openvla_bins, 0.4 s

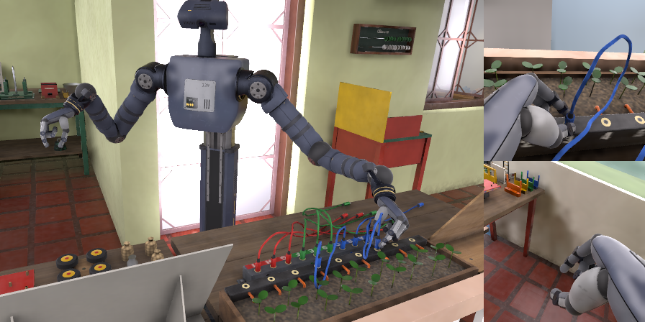R -647 -60 1323, 1 100 -8, -83 -3 -56, 15, tips 15 25 124, 15 68 126, 6 43 74, -10 40 66, -21 39 59. L 369 217 1029, -53 81 -23, -60 -17 78, 1, tips 14 -34 125, 17 -56 126, 7 -45 62, -10 -43 56, -22 -42 51. Base. Camera 611, 4 -95 -32

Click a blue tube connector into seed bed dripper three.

128 128 128 128 128 128 40 128 128 128 128 128 128 128 128 128 128 128 128 128 128 128 128 128 128 128 128 128 1 128 128 128 128 128 128 128 128 128 128 128 128 128 128 128 128 128 128
